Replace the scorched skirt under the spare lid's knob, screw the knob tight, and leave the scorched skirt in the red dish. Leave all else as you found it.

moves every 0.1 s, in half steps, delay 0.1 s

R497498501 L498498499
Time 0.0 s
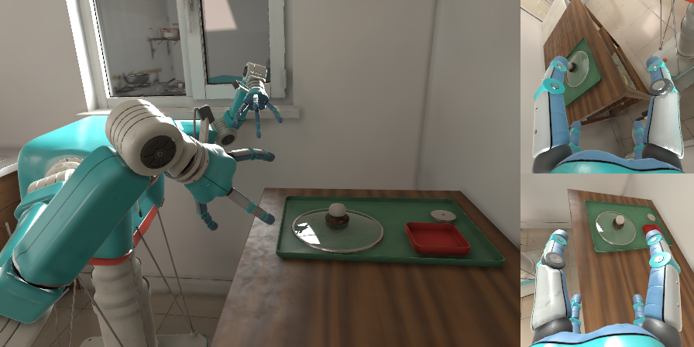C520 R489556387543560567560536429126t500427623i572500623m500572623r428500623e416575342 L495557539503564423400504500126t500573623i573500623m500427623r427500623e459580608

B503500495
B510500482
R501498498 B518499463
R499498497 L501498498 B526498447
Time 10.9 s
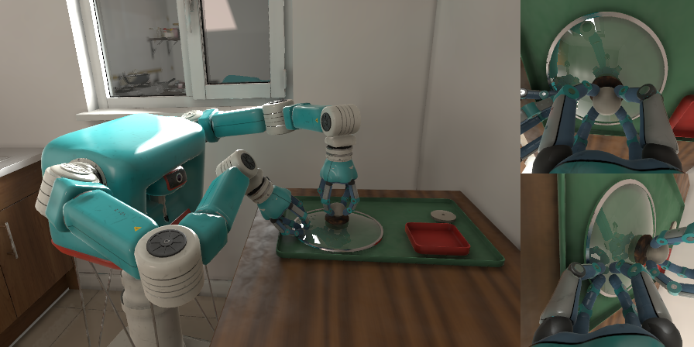C520 R519603443566574514560460430012t500487623i513500623m500513623r487500623e463577368 L542593448500600500564500577032t500522622i523500622m500476622r477500622e512549513

L497494498500394500500t500487494i479499490m500522490r521499490
L497494498500412500500t500501500i499500500m500501500r501500500
L497494498500458500500t500501500i501500500m500499500r499500500
Rt500490504 L498494499500516500500t500502500i502500500m500498500r498500500
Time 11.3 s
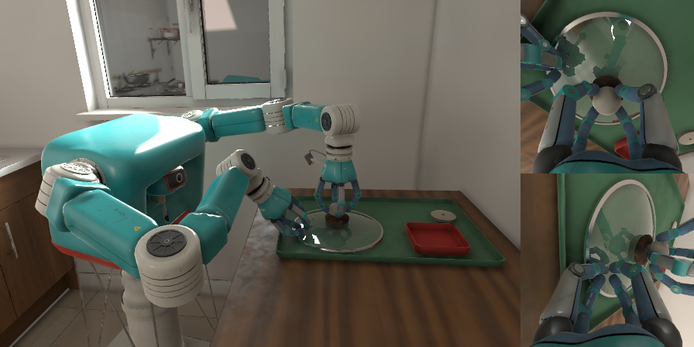C520 R519603443566574514560460430012t500487623i513500623m500513623r487500623e463577368 L542593448500600500499500600035t500524622i524500623m500475623r475500623e512549513

L498496499500568500500t500503500i503500500m500497500r498500500
L498496499500600500500i503500500
L500498500500614500500r500500499
L499500502501618503500
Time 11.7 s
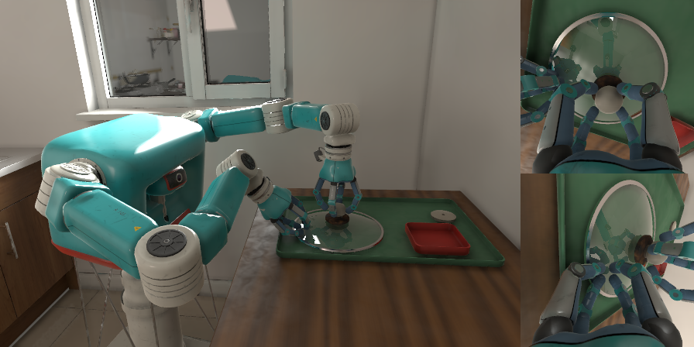C520 R520603443566574514560460430012t500487623i513500623m500513623r487500623e463577368 L542593448501600500559500581042t500527622i527500622m500472623r472500623e512549513

L499498502501620503500
L500498500499622502500
L500498500500620500500t500499499
Rt500491504 L500498500500620500500
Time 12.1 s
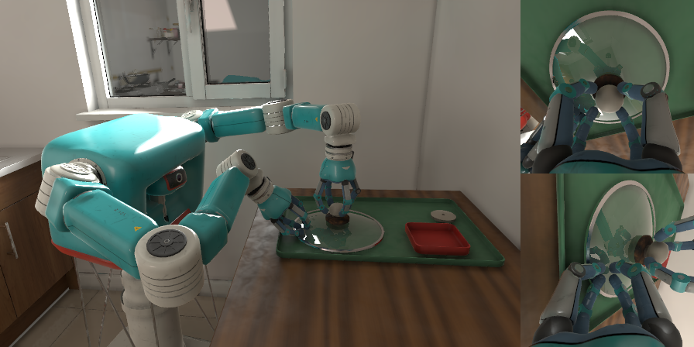C520 R520603443566574514559460430012t500487623i513500623m500513623r487500623e463577368 L542593448500600500599500516043t500528622i528500622m500472623r472500622e512549513

Rr487500504 L500498500500620500500
L500498500499620502500t500498499
L498498499499620502500
L498498499500620500500
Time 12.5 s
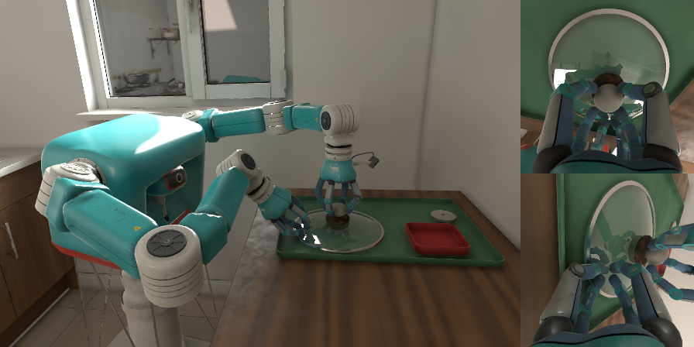C520 R520603443566574514560460430012t500487623i513500623m500513623r487500623e463577368 L542593448500600500576500435043t500528622i528500622m500472623r472500622e512550513

L498498499500620500500
L500498500501620503500t500498500
L500498500501620503500
L500498500500620500500t500500501i499500499
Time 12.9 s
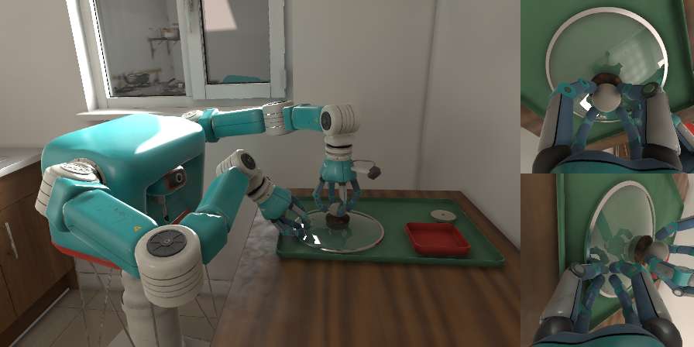C520 R520603443566574514560460430012t500487623i513500623m500513623r487500623e463577368 L542593448499600500487500401041t500526621i529500623m500472623r472500622e512550513

L497498501500620500500
Rt500491503r488500505 L500498500499620502500t500501500i498500499
L500498500499622502500
L500498500499620502500
